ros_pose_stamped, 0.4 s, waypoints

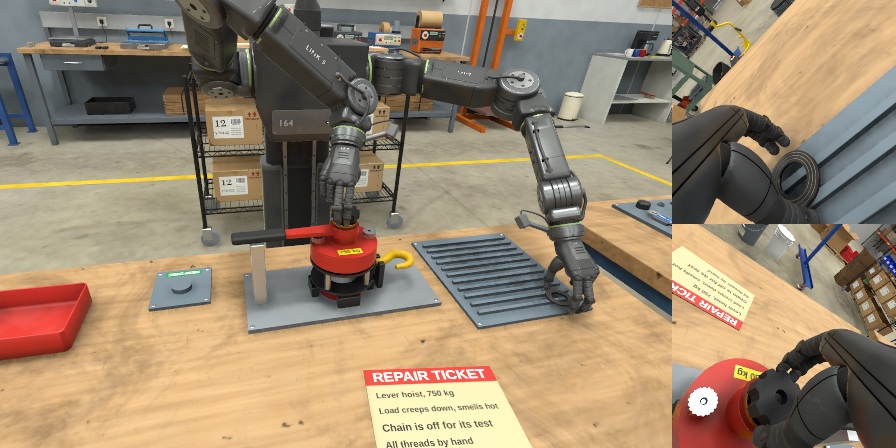R 463 -1 183, 0 0 -100, 91 -43 0, 49, tips 12 8 104, 20 71 106, 5 70 106, -8 34 56, -18 32 50. L 594 419 23, 0 0 -100, -100 -1 0, 62, tips 13 -2 104, 20 -76 106, 5 -77 105, -8 -34 55, -18 -33 50. Base. Camera 1068 -187 508, -84 24 -49, 25 97 4
right_pose: {position: {x: 0.4631, y: -0.0009, z: 0.1833}, orientation: {x: 0.844, y: 0.536, z: -0.001, w: 0.000}}
right_gripper: {position: 0.0495}
right_thumb: {thumb_x: 0.0123, thumb_y: 0.0084, thumb_z: 0.1043}
right_index: {index_x: 0.0199, index_y: 0.0709, index_z: 0.1056}
right_middle: {middle_x: 0.0052, middle_y: 0.0701, middle_z: 0.1056}
right_ring: {ring_x: -0.0084, ring_y: 0.0337, ring_z: 0.0557}
right_little: {little_x: -0.0178, little_y: 0.0325, little_z: 0.0499}
left_pose: {position: {x: 0.5936, y: 0.4188, z: 0.0234}, orientation: {x: -0.709, y: 0.705, z: 0.002, w: 0.001}}
left_gripper: {position: 0.0615}
left_thumb: {thumb_x: 0.0126, thumb_y: -0.0023, thumb_z: 0.1045}
left_index: {index_x: 0.0197, index_y: -0.0761, index_z: 0.1055}
left_middle: {middle_x: 0.0051, middle_y: -0.0767, middle_z: 0.1049}
left_ring: {ring_x: -0.0080, ring_y: -0.0336, ring_z: 0.0552}
left_little: {little_x: -0.0177, little_y: -0.0329, little_z: 0.0501}
base: {forward: 0.0000, left: 0.0000, turn_left: 0.000}

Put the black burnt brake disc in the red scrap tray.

right_pose: {position: {x: 0.4630, y: -0.0015, z: 0.1834}, orientation: {x: 0.875, y: 0.484, z: -0.002, w: 0.000}}
right_gripper: {position: 0.0336}
right_thumb: {thumb_x: 0.0132, thumb_y: 0.0174, thumb_z: 0.1038}
right_index: {index_x: 0.0198, index_y: 0.0663, index_z: 0.1055}
right_middle: {middle_x: 0.0053, middle_y: 0.0650, middle_z: 0.1047}
right_ring: {ring_x: -0.0084, ring_y: 0.0337, ring_z: 0.0554}
right_little: {little_x: -0.0175, little_y: 0.0325, little_z: 0.0500}
left_pose: {position: {x: 0.5936, y: 0.4190, z: 0.0233}, orientation: {x: -0.709, y: 0.705, z: 0.002, w: 0.001}}
left_gripper: {position: 0.0614}
left_thumb: {thumb_x: 0.0124, thumb_y: -0.0022, thumb_z: 0.1046}
left_index: {index_x: 0.0195, index_y: -0.0769, index_z: 0.1051}
left_middle: {middle_x: 0.0051, middle_y: -0.0765, middle_z: 0.1049}
left_ring: {ring_x: -0.0081, ring_y: -0.0336, ring_z: 0.0558}
left_little: {little_x: -0.0176, little_y: -0.0329, little_z: 0.0502}
base: {forward: 0.0001, left: 0.0000, turn_left: 0.000}
